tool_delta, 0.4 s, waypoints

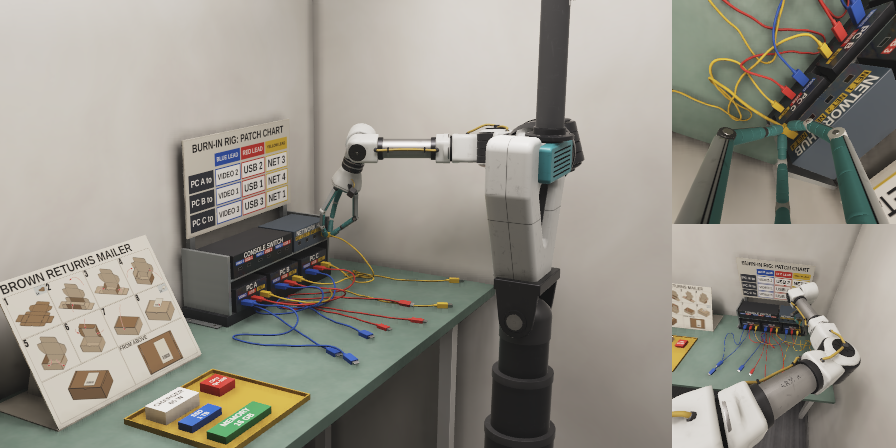R -19 633 2393, -30 93 21, -88 -35 32, 7, tips 0 -8 198, 13 5 202, -8 1 200. Base. Camera 781, 0 25 97, 100 0 0

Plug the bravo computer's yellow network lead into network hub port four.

R500505503499500500501t500520493i476498490m515505495
